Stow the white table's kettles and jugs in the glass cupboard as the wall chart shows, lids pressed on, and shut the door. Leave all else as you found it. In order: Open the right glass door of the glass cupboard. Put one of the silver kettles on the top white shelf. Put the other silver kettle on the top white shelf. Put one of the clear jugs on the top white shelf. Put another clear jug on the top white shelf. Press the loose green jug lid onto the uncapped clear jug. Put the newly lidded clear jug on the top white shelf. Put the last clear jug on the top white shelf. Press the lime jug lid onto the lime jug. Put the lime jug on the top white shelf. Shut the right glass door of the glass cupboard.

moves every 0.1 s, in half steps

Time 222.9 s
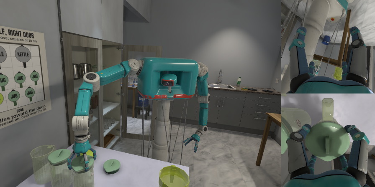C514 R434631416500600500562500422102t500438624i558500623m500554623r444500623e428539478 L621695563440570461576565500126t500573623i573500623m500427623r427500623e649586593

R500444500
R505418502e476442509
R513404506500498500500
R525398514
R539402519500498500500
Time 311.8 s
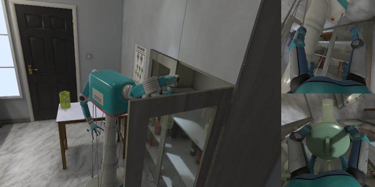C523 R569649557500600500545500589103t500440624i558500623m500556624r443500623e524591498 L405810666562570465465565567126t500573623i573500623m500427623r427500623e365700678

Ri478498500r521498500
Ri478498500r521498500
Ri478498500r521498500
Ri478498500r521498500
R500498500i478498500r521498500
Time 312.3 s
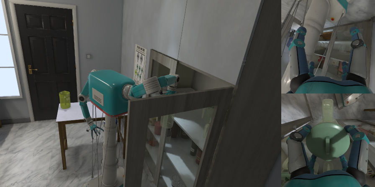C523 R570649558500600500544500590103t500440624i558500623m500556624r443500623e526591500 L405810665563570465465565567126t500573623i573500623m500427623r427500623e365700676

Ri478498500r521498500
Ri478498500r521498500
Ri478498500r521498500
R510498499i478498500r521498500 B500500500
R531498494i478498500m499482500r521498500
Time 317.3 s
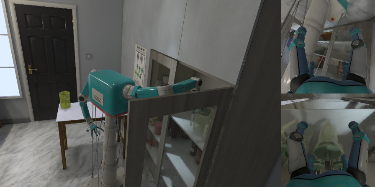C523 R616649553519598506542486589125t500431623i570500623m500569624r430500623e550603508 L405810665563570465465565567126t500573623i573500623m500427623r427500623e365700676

R396498491 L500498500
R395500499500500504500
R397498504499500506500
R397498506499500506500
R398498508499500506500
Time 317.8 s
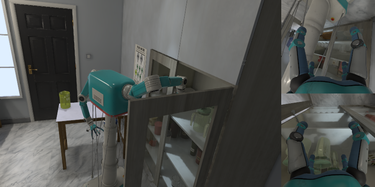C523 R591649553517598505543488589125t500430623i570500623m500569624r430500623e527589502 L405810665563570465465565567126t500573623i573500623m500427623r427500623e365700676

R404498509499500506500
R417498506e450504482
R435500504500500504500e468518478
R457500503e484518484
R482498500e495510493
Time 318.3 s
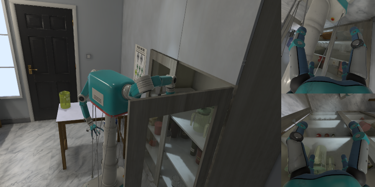C523 R571649555514599505543490589125t500430623i570500623m500569624r430500623e515589498 L405810665563570465465565567126t500573623i573500623m500427623r427500623e365700676

hold
R500498500
hold
B499500502
B495500508
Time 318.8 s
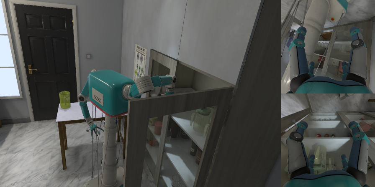C523 R570649554513599505543490590125t500430623i570500623m500569624r430500623e515590497 L405810665563570465465565567126t500573623i573500623m500427623r427500623e365700676

B489500518
B482500530
R497496495 B475500540
B469500550
R500498502500498500500 L498498500 B464500561
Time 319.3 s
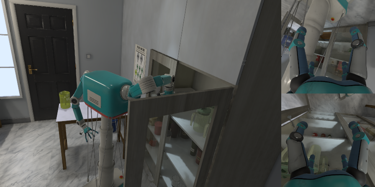C523 R567649561513599506532490594125t500430623i570500623m500569624r430500623e519590497 L390810650567570473457565562126t500573623i573500623m500427623r427500623e351700659

B459500569
R500498500 B455499576
B452500583
B450499590
L500498500 B449498596
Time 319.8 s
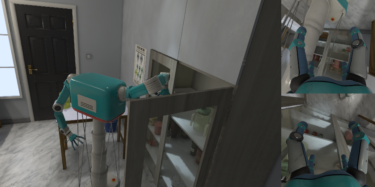C523 R560649571511599509510490599125t500430623i570500623m500569624r430500623e528590498 L367810620571570488444565552126t500573623i573500623m500427623r427500623e326700617

B449497598
B450497595
R502500501 B451497594
B453496590
B456495582
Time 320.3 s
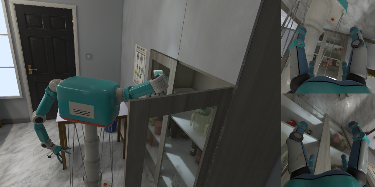C523 R546649587508599512478490597125t500430623i570500623m500569624r430500623e538590507 L348810572571570511431565531126t500573623i573500623m500427623r427500623e310700562

B460495571
R503498500 B466495560
L500498503 B472495547
R500498503 B478494531
R503498498 B484493516
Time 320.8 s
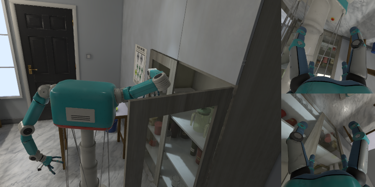C523 R535649596505599513460490591125t500431623i570500623m500569624r430500623e542590517 L343810544567570525426565518126t500573623i573500623m500427623r427500623e308700522

R505500497500502500500 L501498502 B492493504
R500498500 B500493500
B508493506
B516494519
R501500509 B524495536
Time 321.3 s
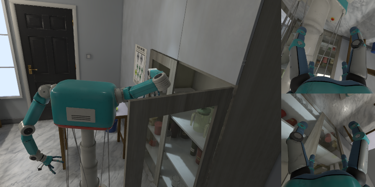C523 R535649598505599513461490592125t500430623i570500623m500569624r430500623e542590518 L343810547567570525426565518126t500573623i573500623m500427623r427500623e309700523

B532496553
L500498500 B540497567
R497498507 B547498578
R499498505500498500500 B553499587
L500498500 B559500593
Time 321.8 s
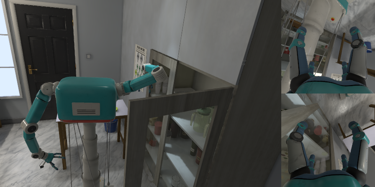C523 R521649641503599514446490583125t500430623i570500623m500569624r430500623e542590558 L341810558562570536424565505126t500573623i573500623m500427623r427500623e310700529

R497498504 B564501597
B567502601
B570503604
L500498500500498500500 B572504605
B574506604
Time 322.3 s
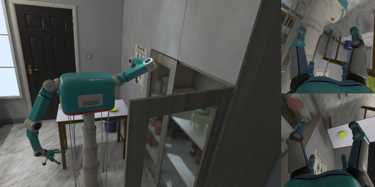C523 R488649697499599514426490566125t500430623i570500623m500569624r430500623e527590629 L335810570551570551425565485126t500573623i573500623m500427623r427500623e313700535

B573506603
B572506601
L502498498 B571508596
B569509588
B565509579
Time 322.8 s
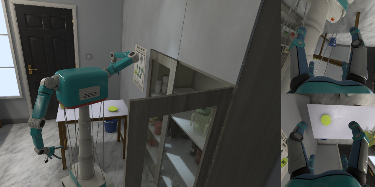C523 R424649756494599513408490537125t500430623i570500623m500569624r430500623e489590699 L324810583530570565435565460126t500573623i573500623m500427623r427500623e316700542

R499496496 B561509571
B556510560
B550510543
R499496496 L496498499500502500500 B544511530
R502496494 B537511521
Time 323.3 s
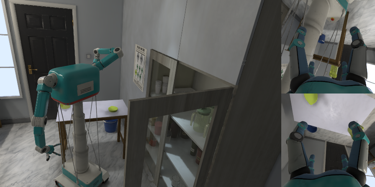C523 R375649780492599511402490515125t500430623i570500623m500569624r430500623e446590744 L317810589515570570446565447126t500573623i573500623m500427623r427500623e318700548

B529511512
R509498500500502500500 L502498501 B522512503
B514512494
L501498498 B507513486
hold
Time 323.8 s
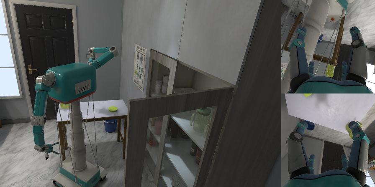C523 R360649786492599511401491511125t500430623i570500623m500569624r430500623e433590753 L311810593512570571449565444126t500573623i573500623m500427623r427500623e315700551

hold
hold
hold
hold
R498498499
